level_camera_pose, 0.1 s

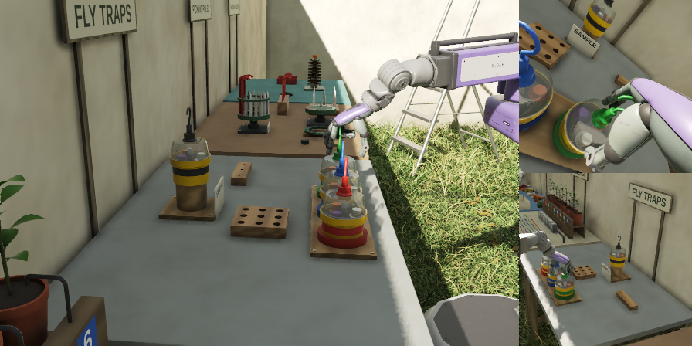R 231 379 1388, 0 100 0, -97 0 24, 72, tips 15 4 122, 24 91 123, 6 91 123, -8 31 78, -18 32 70. Base. Camera 521, 0 30 95, 100 0 0
R558595597500600500403500524072t500500500i500500500m500500500r500500500l500500500 B500500500

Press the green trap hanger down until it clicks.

R558597597500600500403500524072r500499499
